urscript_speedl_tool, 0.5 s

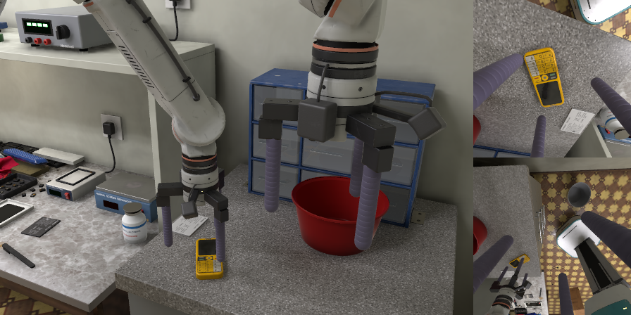R 106 254 444, 0 100 0, 33 0 -94, 116. L -67 496 743, 0 100 0, -100 0 -8, 116. Camera 548, 0 39 92, 100 0 0

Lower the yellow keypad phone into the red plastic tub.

speedl(in_tool([0.000, 0.000, 0.000, 0.00, 0.00, 0.00]), a=5) # right
rq_move(0) # right
speedl(in_tool([-0.004, 0.001, 0.065, -0.02, 0.00, 0.00]), a=5) # left
rq_move(0) # left
